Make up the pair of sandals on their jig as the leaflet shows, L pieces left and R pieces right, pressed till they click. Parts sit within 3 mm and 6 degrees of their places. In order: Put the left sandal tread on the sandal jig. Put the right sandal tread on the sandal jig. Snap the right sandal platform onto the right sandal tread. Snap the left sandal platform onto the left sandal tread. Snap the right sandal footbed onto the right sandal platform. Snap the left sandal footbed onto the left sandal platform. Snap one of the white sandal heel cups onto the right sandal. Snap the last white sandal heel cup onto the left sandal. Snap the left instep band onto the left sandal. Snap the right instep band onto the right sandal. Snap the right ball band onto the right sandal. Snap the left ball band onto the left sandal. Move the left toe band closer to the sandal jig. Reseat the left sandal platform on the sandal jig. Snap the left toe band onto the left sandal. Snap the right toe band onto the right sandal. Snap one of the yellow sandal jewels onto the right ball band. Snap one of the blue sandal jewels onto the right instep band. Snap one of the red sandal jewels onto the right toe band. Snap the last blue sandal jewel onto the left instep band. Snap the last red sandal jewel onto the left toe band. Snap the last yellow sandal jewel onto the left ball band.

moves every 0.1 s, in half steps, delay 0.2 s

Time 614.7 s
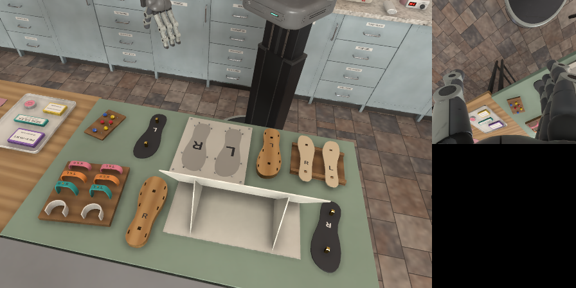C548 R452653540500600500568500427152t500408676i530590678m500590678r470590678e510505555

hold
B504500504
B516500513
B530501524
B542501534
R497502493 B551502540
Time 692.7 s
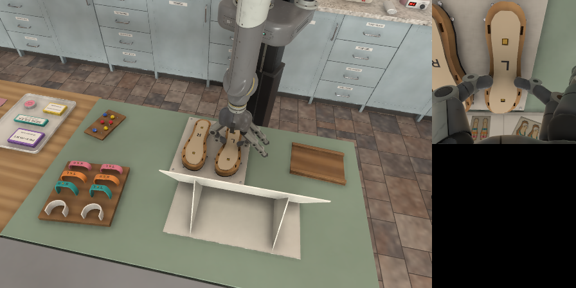C548 R530700429500600500598500479033t500470658i530624657m500526660r470624657e533532437

Rt500498500m500499500
Rt500500499i500498502m500497499r500498502
Rt500502499i500501500m500499500r500501500
Rt500501499i500499500m500497499r500499500
Rt500502500i500501499m500500501r500501499
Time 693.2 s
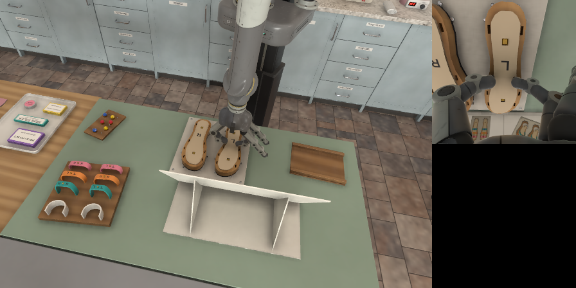C548 R530700429500600500598500479026t500473658i530624658m500522660r470624658e533532437

R500506500i500499500m500498499r500499500
R500516502i500503497m500501500r500503497
R500522502i500505496m500501500r500505496
R500522500i500505496r500505496
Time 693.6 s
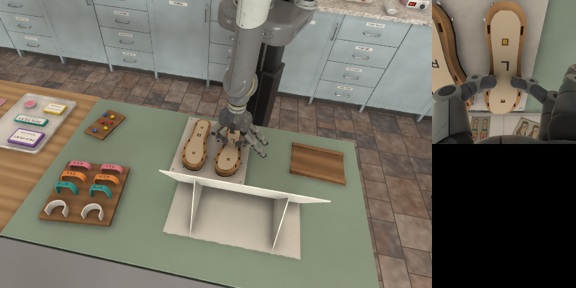C548 R530702429500600500598500479023t500475658i530620661m500521659r470620661e533534436

R500520498i500504496m500501502r500504496
R500520498i500501499m500499501r500500499
Rt500502501i500498502m500496501r500498502
Rt500503500i500495504m500494499r500495504
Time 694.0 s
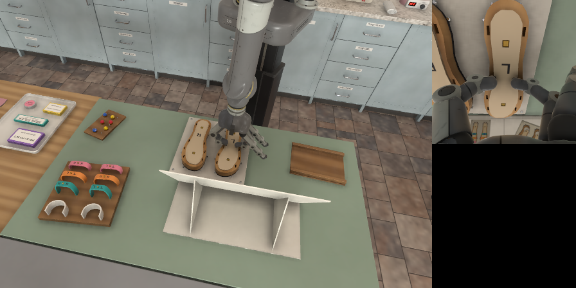C548 R530703430500600500598500479024t500475656i530622659m500522657r470622659e534535435

Ri500492507r500493505
R503508496i500494505m500496500r500495504
R505490497t500499503i500501499m500502503r500502499
R505468497t500495503i500507494m500508504r500508493
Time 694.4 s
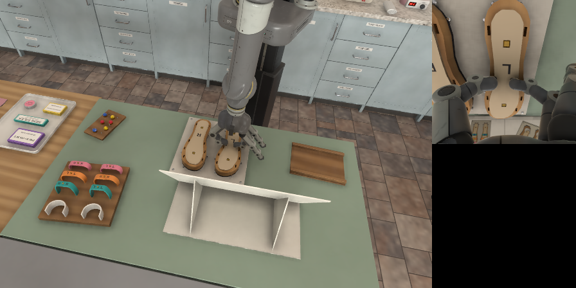C548 R529703430500600500598500478018t500477655i530616665m500518656r470615665e534536435

R500446500t500493502i500505496m500509503r500508493
R498444502i500505495r500505496
R500458500i500505496r500508493
R500476500i500505496r500505496
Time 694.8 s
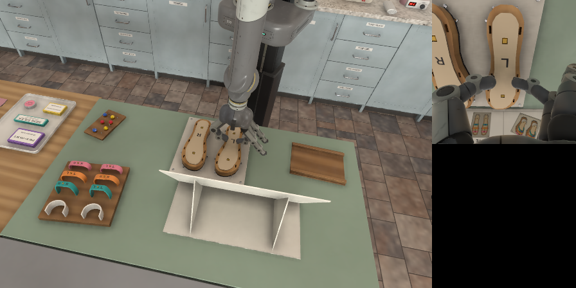C548 R530695429500600499598500479029t500472657i530619662m500525660r470619662e532529439

hold
Ri500504496
hold
hold
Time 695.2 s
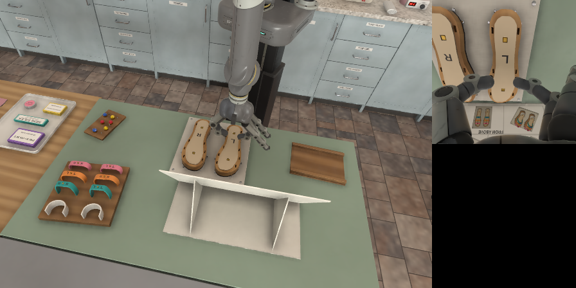C548 R530691429500600500598500479034t500470657i530623658m500527660r470625657e528524444

B500500498
R500500500 B500500491
B500500482
B500500473
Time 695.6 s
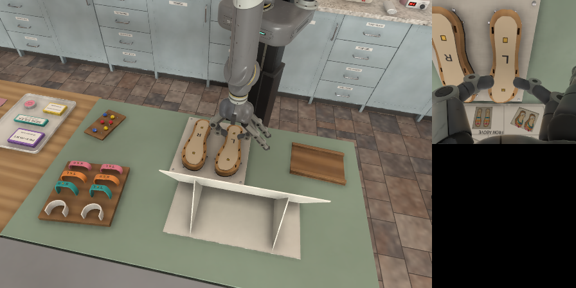C548 R529691430500600500598500478034t500470658i530624657m500527660r470625657e527524444

R498500500 B500500464
B500500456
B500500448
R498500502 B500500442
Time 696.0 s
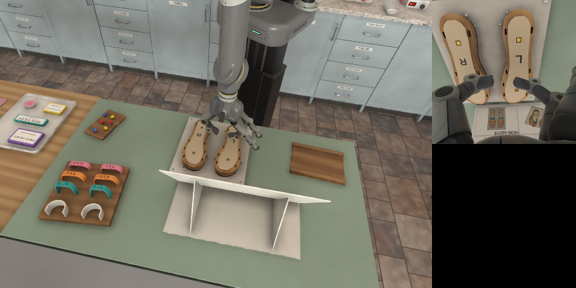C548 R520691432500600500595500469034t500470658i530624657m500527660r470625657e521524446

B500500436
B500500431
B500500427
R500500500500502500500 B500500424
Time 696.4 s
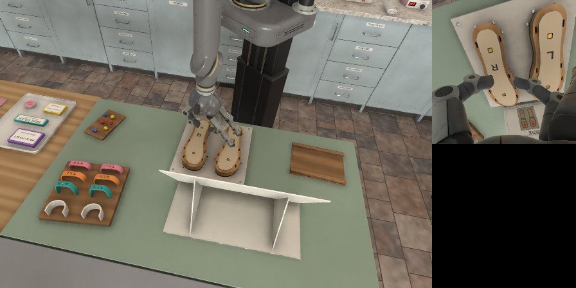C548 R499691441500600500586500450034t500470658i530624657m500527660r470625657e502524455

B500500422
B499500421
B499500422
B500500423
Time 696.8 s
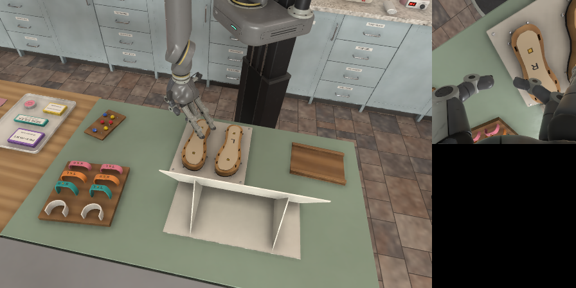C548 R478691456500600500571500430034t500470658i530624657m500527660r470625657e485524469

B500500425
B500500430
B500500434
B500500440
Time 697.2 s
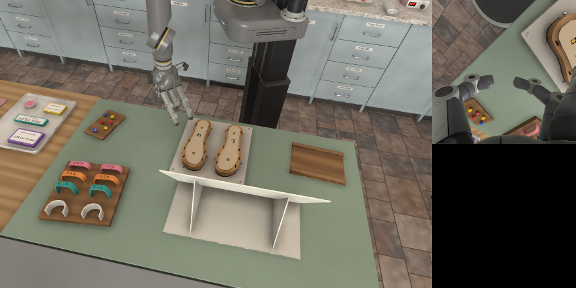C548 R463691475500600500553500415034t500470658i530624657m500527660r470625657e472524487

B499500446
B499500453
B500500462
B500500470
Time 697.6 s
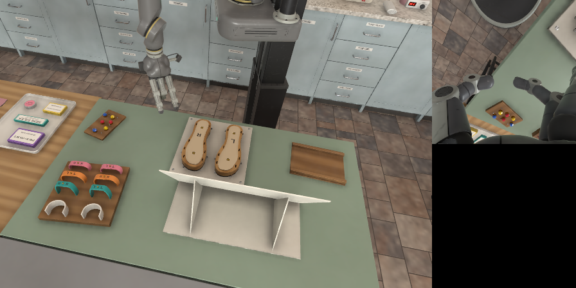C548 R455691491500600500538500407034t500470658i530624657m500527660r470625657e466524501

R500500498 B500500479
R502500498500498500500 B500500488
hold
hold
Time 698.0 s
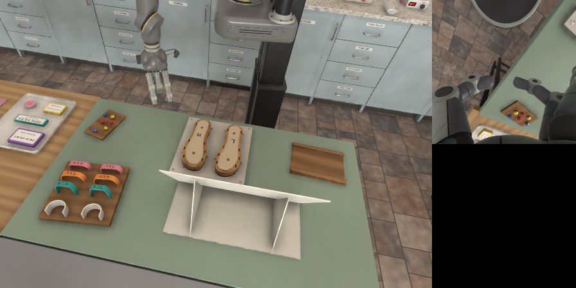C548 R452691498500600500532500405034t500470658i530624657m500527660r470625657e464524507

hold
B502500500
B509500499
B520500499
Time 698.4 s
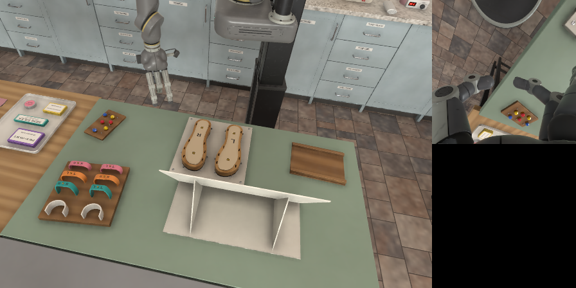C548 R452691498500600500532500405034t500470658i530624657m500527660r470625657e463524507

B532500500
B543500500
B551500499
B557500498
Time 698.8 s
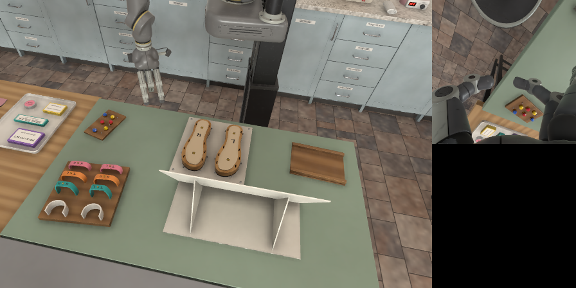C548 R439691499500600500531500405034t500470658i530624657m500527660r470625657e450524508

B561500498
B563500497
B563500497
B560500497
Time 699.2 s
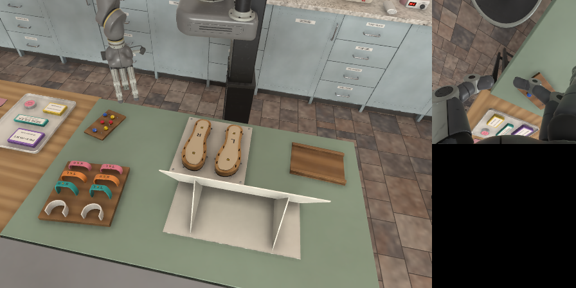C548 R412691501500600500531500405034t500470658i530624657m500527660r470625657e423524510

B554500497
B546500497
B537500498
B526500499
